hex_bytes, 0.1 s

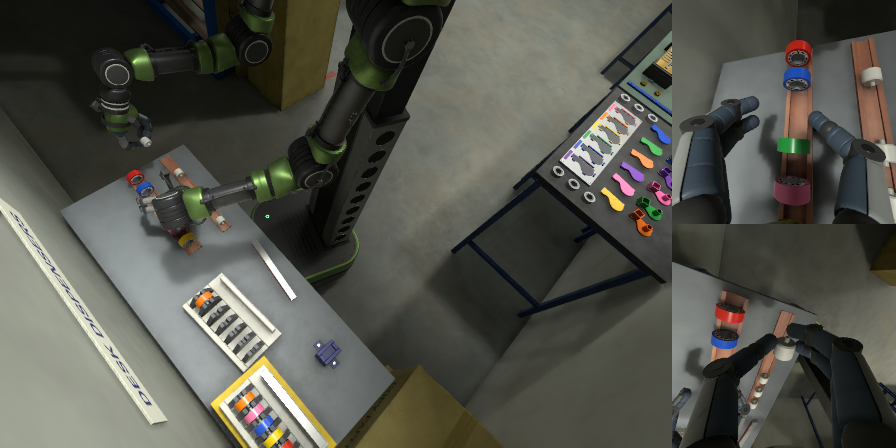R -409 924 682, 9 97 21, 32 -23 92, 14, tips 0 -16 145, 12 11 144, -12 19 147. L -348 981 522, -67 66 33, 67 36 65, 54, tips 0 36 145, 12 -35 147, -12 -35 147. Base. Camera 1916, 15 89 44, 99 -17 0

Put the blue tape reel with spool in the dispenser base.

7D47737BD7208147D8FFB80080080080080080080080080087C83C8B580080080090B800800800800800800800800800800800800
